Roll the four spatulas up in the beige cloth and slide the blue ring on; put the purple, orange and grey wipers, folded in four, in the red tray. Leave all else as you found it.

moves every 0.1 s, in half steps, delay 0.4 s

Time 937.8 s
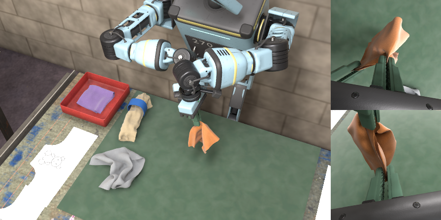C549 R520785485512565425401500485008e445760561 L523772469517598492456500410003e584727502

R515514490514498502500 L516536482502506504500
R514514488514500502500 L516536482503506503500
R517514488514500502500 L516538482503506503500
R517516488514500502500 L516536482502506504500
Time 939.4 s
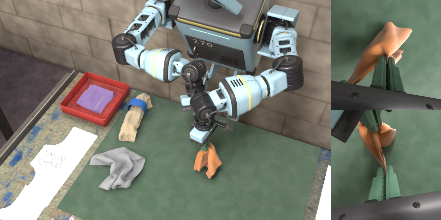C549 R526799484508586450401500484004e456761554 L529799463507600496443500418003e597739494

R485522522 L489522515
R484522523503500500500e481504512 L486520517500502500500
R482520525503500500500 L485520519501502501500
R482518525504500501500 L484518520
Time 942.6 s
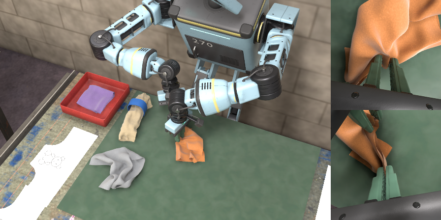C549 R503826517507590458401500484004e430774576 L506825494500600500436500423017e581751496

hold
hold
hold
L500500500500500500509
hold
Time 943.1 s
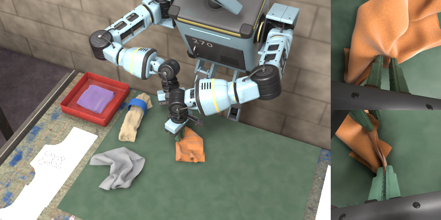C549 R502826517507590458401500484004e430774576 L506825494500600500436500423014e581751496

L500496500500502500500
L500482494500508500500
L500466489500514500500
L501458487500518500500
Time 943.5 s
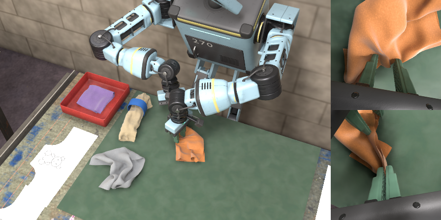C549 R502826517507590458401500484004e430774576 L506825494500600500436500423030e581751496

L500460486501520501500e506476503
L499474477500524500500e500486503
L500490470500530500503
L500498465500532500500
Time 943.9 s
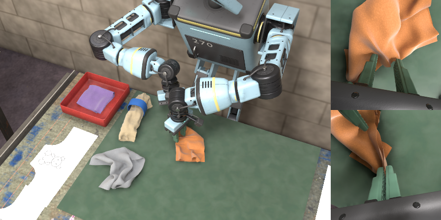C549 R502826517507590458401500484004e430774576 L506821493500600500432500427030e581749496

L502496463500532500504
L500496465500532500500
L500496465500532500500
L500498465500532500500
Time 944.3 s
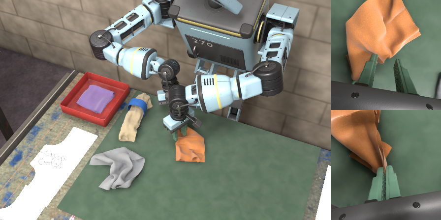C549 R502826517507590458401500484004e430774576 L506815488500600500419500441031e582747496

L502498463500532500503
L502496463500532500500
L502496463500532500500
L502496463500532500500
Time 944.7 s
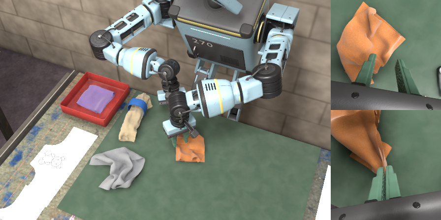C549 R502826517507590458401500484004e430774576 L506814480500600500407500463035e581749496

L500496467500530500500e492498506
L499498480499518501500e493498502
L500500494499506501500
hold
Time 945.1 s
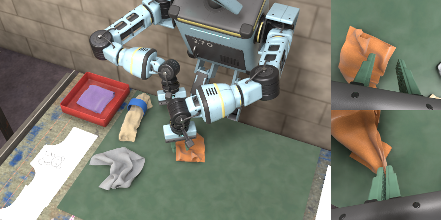C549 R502826517507590458401500484004e430774576 L507814472501600500401501487038e580752496

hold
L500512506
L499526513500502500497
L498534514
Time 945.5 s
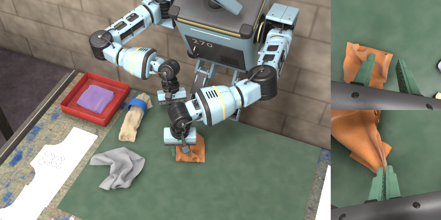C549 R502826517507590458401500484004e430774576 L507813467500600500400500501038e578752496

L498532514500500500496
L499530516
L499530513500502500500
L499522507
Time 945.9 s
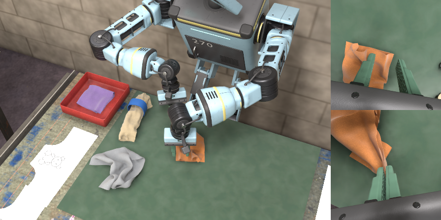C549 R502826517507590458401500484004e430774576 L507816469500600500400500502037e579753496

L499514504
L499510501
L500512500
L500512500
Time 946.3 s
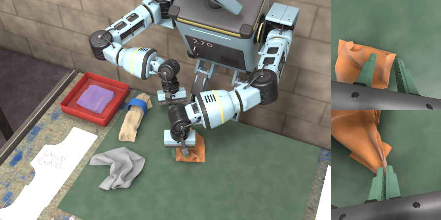C549 R502826517507590458401500484004e430774576 L506823472500600500400500503033e579757496

L500510500
L500510500e496496502
L500510500e496498502
hold
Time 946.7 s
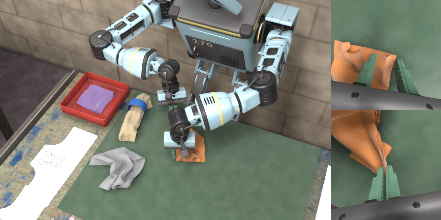C549 R502826517507590458401500484004e430774576 L506826472500600500400500503033e579758496

hold
hold
L503506500501500501495
L503506500501500501490
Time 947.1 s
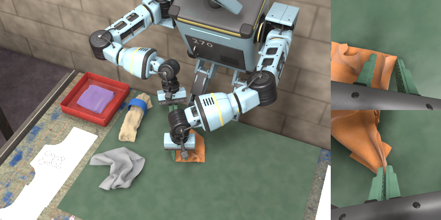C549 R502826517507590458401500484004e430774576 L506828472500600499400500503033e579758496

L504506498
L503506500500500500497
hold
L503506500500500500497
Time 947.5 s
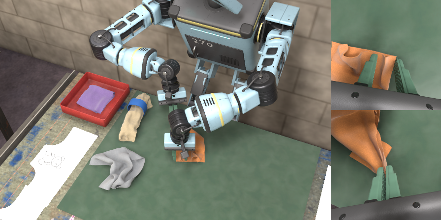C549 R502826517507590458401500484004e430774576 L507828472500600500400500503024e579758496

L506506500
L506506500501500499495
L506506500
L506506500500500500497
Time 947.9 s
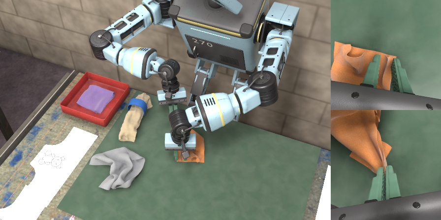C549 R502826517507590458401500484004e430774576 L507828472500600499400500503018e579758496

L507506501
L507506501501500499497
L507506498
L507506498501500499497
